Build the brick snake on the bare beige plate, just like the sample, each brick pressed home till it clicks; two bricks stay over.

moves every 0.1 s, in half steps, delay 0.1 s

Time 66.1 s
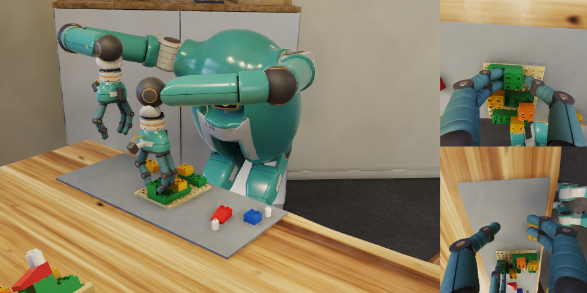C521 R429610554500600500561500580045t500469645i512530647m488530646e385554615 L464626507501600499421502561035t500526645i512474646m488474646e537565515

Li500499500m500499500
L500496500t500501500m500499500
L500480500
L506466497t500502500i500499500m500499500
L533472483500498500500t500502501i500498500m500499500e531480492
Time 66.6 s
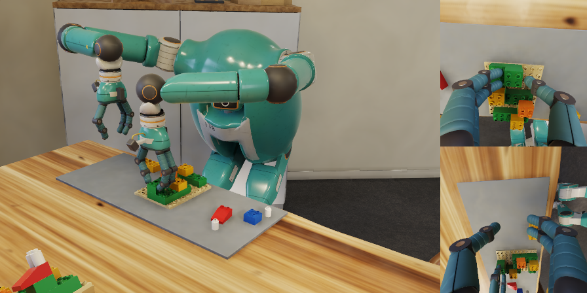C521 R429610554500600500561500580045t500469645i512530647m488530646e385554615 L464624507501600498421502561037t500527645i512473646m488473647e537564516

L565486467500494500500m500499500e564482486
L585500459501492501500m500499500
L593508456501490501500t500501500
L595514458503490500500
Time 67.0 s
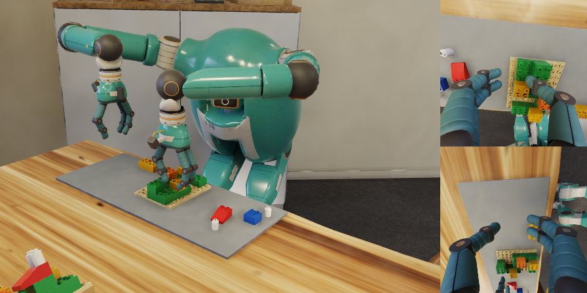C521 R429610554500600500561500580045t500469645i512530647m488530646e385553615 L479621500501600499418501557040t500529646i512472646m488472647e549561513

L593512456500490500500
L586512457500492500500
L579510461501492499500
L560508471
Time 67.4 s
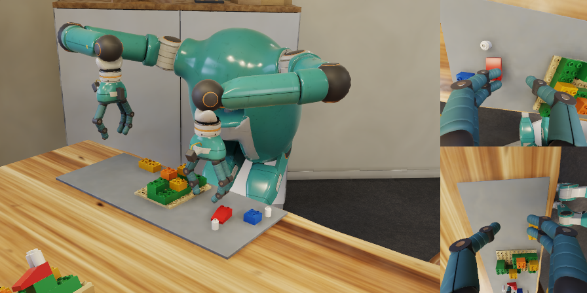C521 R429610554500600500561500580045t500469645i512530647m488530646e385554615 L499624490500600500414500551041t500530645i512472646m488472647e567562512

L542506480500498500500
L520502492
L506500497
hold
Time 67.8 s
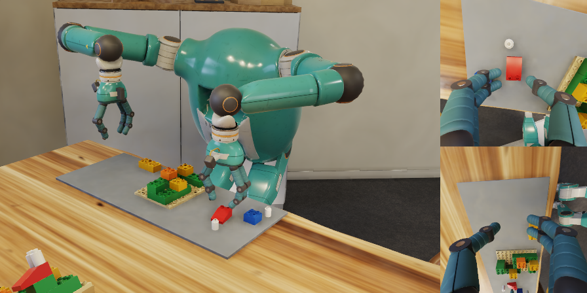C521 R429610554500600500561500580045t500469645i512530647m488530646e385554615 L506625487500600500413500550041t500530645i512472646m488472647e575562513

hold
L499520501500498500500
L499540501
L499542501
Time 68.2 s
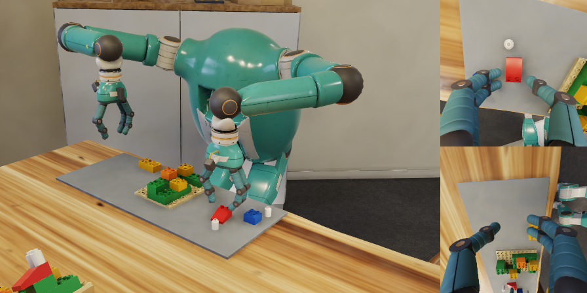C521 R429610554500600500561500580045t500469645i512530647m488530646e385554615 L506628487500600500413500549041t500530645i512472646m488472647e575563513

L500532500t500496500i500504500m500504500e496506498
L500516500t500495500m500505500
Lt500495500i500504500m500505500
Lt500495500i500504500m500505500
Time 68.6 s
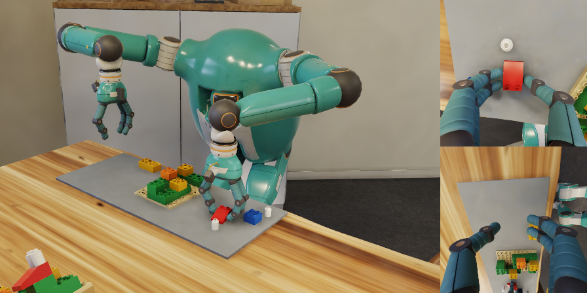C521 R429610554500600500560500580045t500469645i512530647m488530646e385554615 L506633487500600500413500549034t500526645i512475646m488475647e574565513

Lt500495500i500504500m500505500
Lt500500501i500504500m500505500
Lt500497499i500502500m500502499
Lt500491497i500505499m500506498
Lt500485494i500509497m500510496
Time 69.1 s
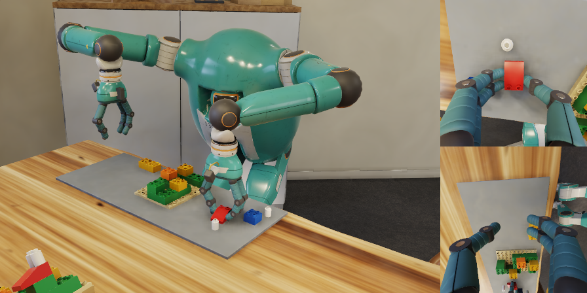C521 R429610554500600500561500580045t500469645i512530647m488530646e385554615 L506633487500600500413500549029t500524646i512477647m488478647e575565513

Lt500484494i500511496m500511496
L500498500i500512496m500512496
L500482500
L500462500500504500500
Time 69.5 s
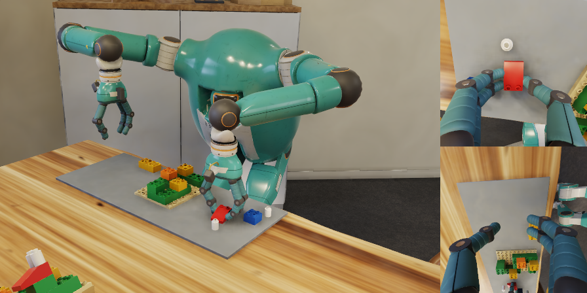C521 R429610554500600500561500580045t500469645i512530647m488530646e385554615 L506633487500600500413500549026t500522645i512478646m488479646e574565513

L497444500500522500500
L494434503500542500500
L479442509500552500500
L461458517501554499500
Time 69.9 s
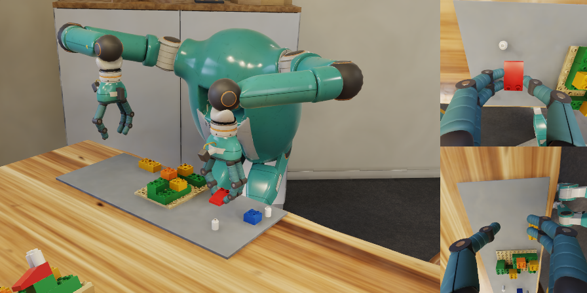C521 R429610554500600500561500580045t500469645i512530647m488530646e385554615 L505620487500600499425500567026t500522645i512478646m488479646e575561513

L453476523501554499500
L450488523501556501500
L450496523500556500500
L451498524500556500500
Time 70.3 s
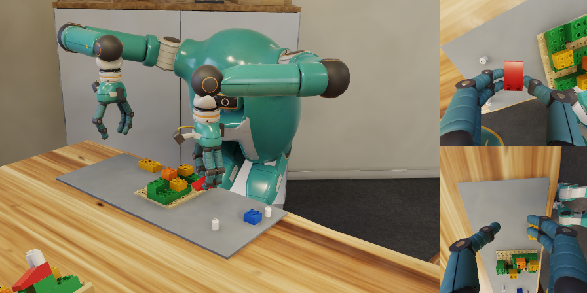C521 R429610554500600500561500580045t500469645i512530647m488530646e385554615 L495616492500600500460500592026t500522645i512478646m488479646e567559513

L451498524501556501500
L451500524501556501500
L451502524500554500500e459498503
L448502524500554500500
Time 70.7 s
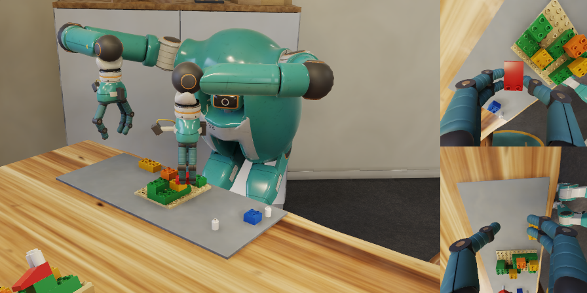C521 R429610554500600500561500580045t500469645i512530647m488530646e385554615 L484615497500600500502500600026t500522645i512478646m488479646e557560512

L447500525500556500500
L444500525499556501500
L441502528499554501500
L440504529501550501500
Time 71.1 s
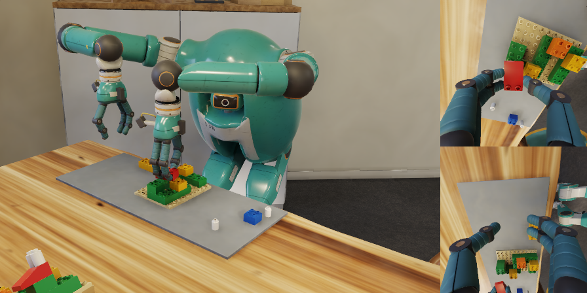C521 R429610554500600500561500580045t500469645i512530647m488530646e385554615 L473615502500600500538500592026t500522645i512478646m488479646e546561513

L458514520500532500500
L480522511500516500500
L493516504
hold
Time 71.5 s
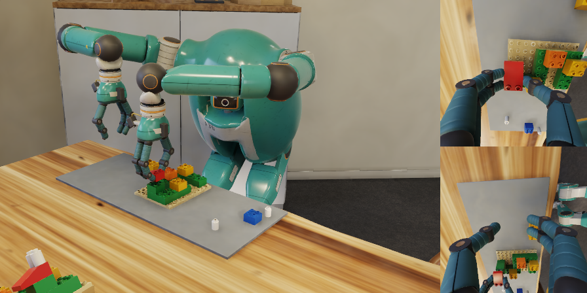C521 R429610554500600500560500580045t500469645i512530647m488530646e385554615 L464619507500600500561500579026t500522645i512478646m488479646e537563515

hold
L501508501499502501500
L501514501499504501500
L501514501500504500500
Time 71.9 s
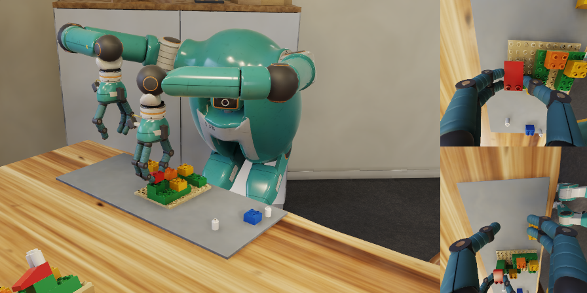C521 R429610554500600500561500580045t500469645i512530647m488530646e385554615 L464620507500600500562501578026t500522645i512478646m488479646e537563515

L500508500
L500504500
hold
hold
L500508500t500477491i500518494m500518494
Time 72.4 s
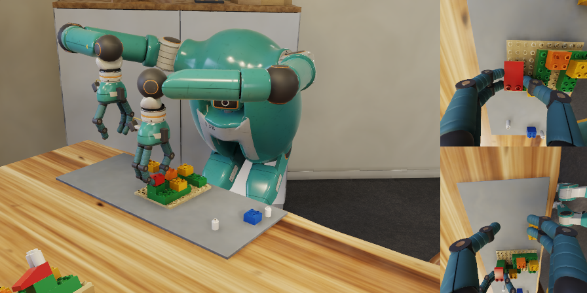C521 R429610554500600500561500580045t500469645i512530647m488530646e385554615 L464621507500600500563501577026t500522645i512478646m488479646e538564515

L500514500t500470485i500524490m500525490
L500518500t500469484i500524490
L500522500500498500500
L500522500t500470485m500525490
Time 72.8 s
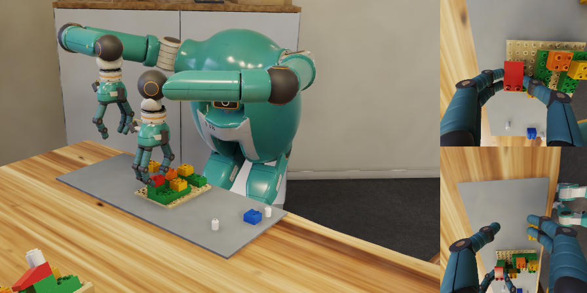C521 R429610554500600500561500580045t500469645i512530647m488530646e385554615 L464622507499600499563501577025t500521644i512478646m488479646e538565515

L500524500
L500524500
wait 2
L500512500
L500502500500500500500t500476490i500518494m500519494
L500500500t500492497i500506498m500507498
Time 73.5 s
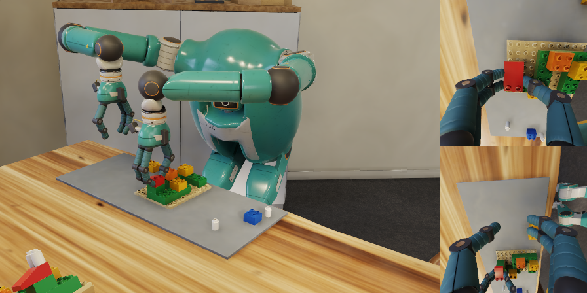C521 R429610554500600500561500580045t500469645i512530647m488530646e385554615 L464622507499600499563501578025t500521645i512479645m488479646e538565515

Lt500501500i500499500m500499500
Lt500502500i500498500m500498500
Lt500503500i500497500m500497500
Lt500503500i500497500m500497500
hold
Lt500502500m500497500
L500496500t500502500i500499500
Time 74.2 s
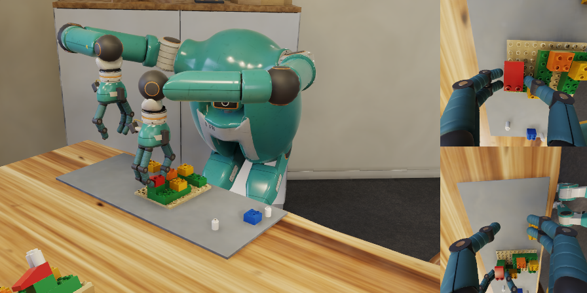C521 R429610554500600500561500580045t500469645i512530647m488530646e385554615 L464623507499600499563502578034t500526645i512474646m488475646e538565515

L500482500i500498500m500498500
L503468497t500502500
L520470481
L541482464t500497501i500503501m500504501
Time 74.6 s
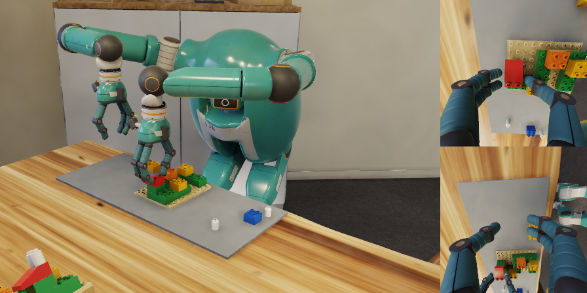C521 R429610554500600500561500580045t500469645i512530647m488530646e385554615 L464620507499600499563502578038t500528645i512473646m488473646e539563515

L560500449499502501500
L570514440t500496500i500504500m500505500
L571520438499504501500t500495500i500505500m500506500
L571520438497504500500t500495500i500505500e564500495
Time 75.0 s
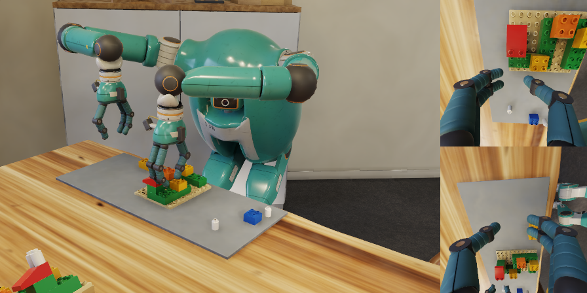C521 R429610554500600500561500580045t500469645i512530647m488530646e385554615 L476618497498600498563503577033t500525646i512475647m488476647e550563513

L571518438496502501500t500492498i500506499m500506498
L573518440499502501500t500498500i500502500m500501500
L567518445499502501500i500501500
L558516451
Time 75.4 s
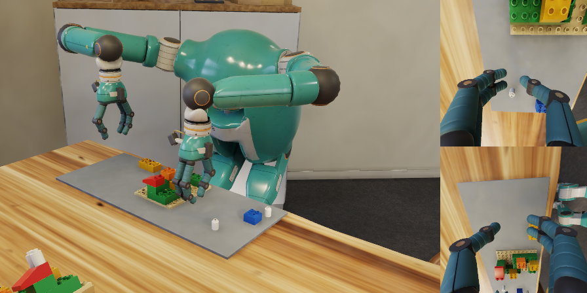C521 R429610554500600500561500580045t500469645i512530647m488530646e385554615 L492622483497600497565505576020t500519645i512481646m488482646e563564512

L544512462497502500500
L529508475
L513504488
hold
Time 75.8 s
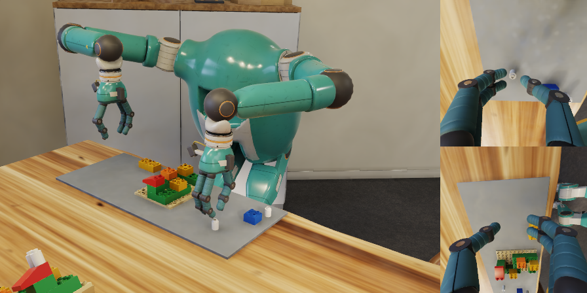C521 R429610554500600500561500580045t500469645i512530647m488530646e385554615 L501625475496600495566506575022t500520645i512481646m488481647e570565512

hold
hold
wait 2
L500520500
L501538501
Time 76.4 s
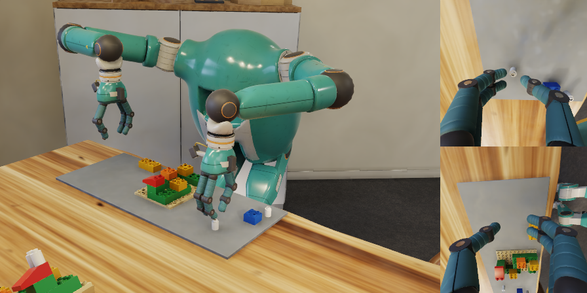C521 R429610554500600500561500580045t500469645i512530647m488530646e385554615 L502625474496600495566506575022t500520645i512481646m488480647e570566512

L501538501
L500528500
hold
L500504500
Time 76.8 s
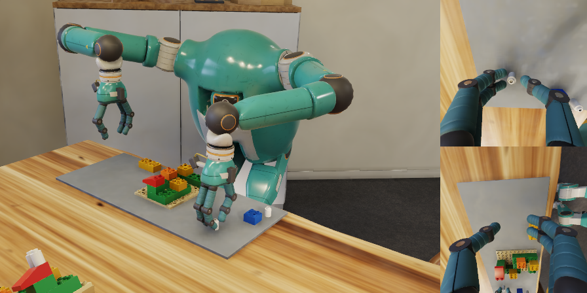C521 R429610554500600500560500580045t500469645i512530647m488530646e385554615 L502632474496600495566506575022t500520645i512481646m488480647e570569512

Lt500496500i500504500m500505500
Lt500495500m500506500
Lt500495500i500505500m500506500
Lt500495500i500505500m500506500
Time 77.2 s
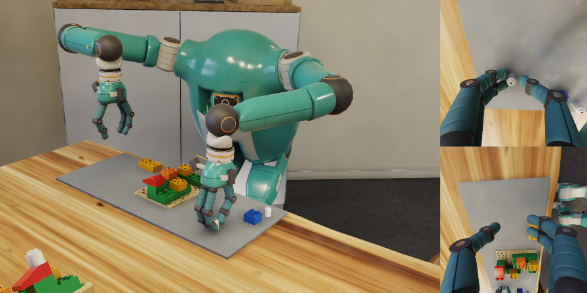C521 R429610554500600500560500580045t500469645i512530647m488530646e385554615 L502633474496600495566506575017t500517645i512483646m488484647e570569512

Lt500495500i500505500m500506500
Lt500495500i500505500m500506499
Lt500500499i500505500m500501499
Lt500498499i500501500m500503499
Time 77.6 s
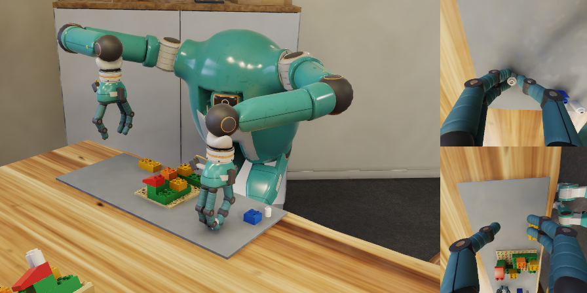C521 R429610554500600500561500580045t500469645i512530647m488530646e385554615 L502633474496600495566506575007t500513646i512488647m488489648e570569512

Lt500494498i500502499m500506498
Lt500494498m500505498
L500498500
L500484500
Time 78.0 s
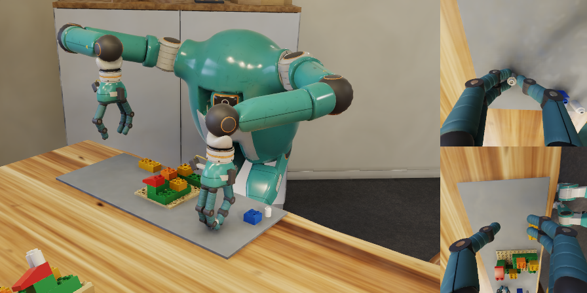C521 R429610554500600500561500580045t500469645i512530647m488530646e385554615 L502633474496600495566506575006t500512646i512489647m488489647e570569512

L500464500
L500440500
L497424503500498500500
L484424515
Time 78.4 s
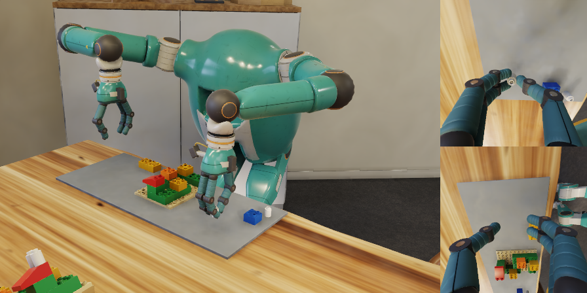C521 R429610554500600500561500580045t500469645i512530647m488530646e385554615 L502623474496600495566507575006t500512645i512489647m488489647e570566512

L467432532501498499500
L446456548501496499500
L435480562500496500500e462484500
L430494569e453486500
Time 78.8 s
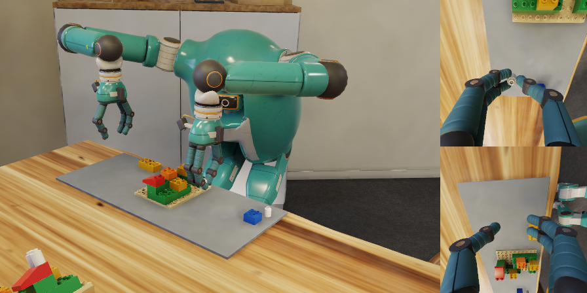C521 R429610554500600500561500580045t500469645i512530647m488530646e385554615 L493611483496600495564506577006t500512645i512489647m488489647e565560512

L427498569501498501500
L429500567501496501500
L432500567
L437502562500498500500
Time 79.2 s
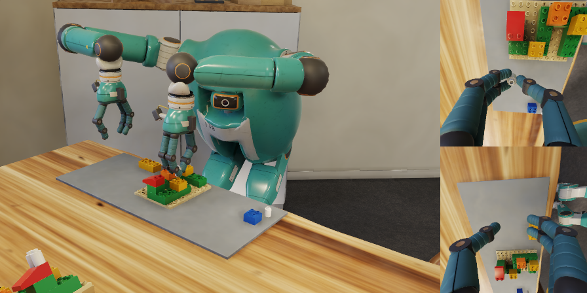C521 R429610554500600500561500580045t500469645i512530647m488530646e385554615 L480610496496600495563506578006t500512645i512489647m488489647e554558513

L443506553
L462514536
L483522516501498501500i500503498m500504499
L494516505
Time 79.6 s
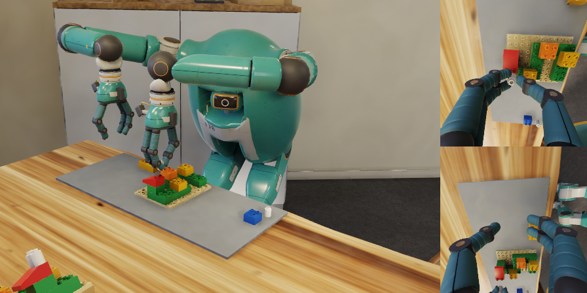C521 R429610554500600500561500580045t500469645i512530647m488530646e385554615 L467612507497600495562506578006t500512645i512489647m488489647e544559514

L499506501
hold
hold
L501506499
L501514501
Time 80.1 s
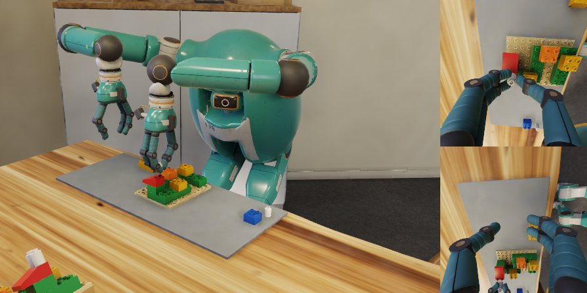C521 R429610554500600500560500580045t500469645i512530647m488530646e385554615 L467614508496600496561506579006t500512645i512489646m488489647e543560514

L501514501
L500508500
L500504500
hold
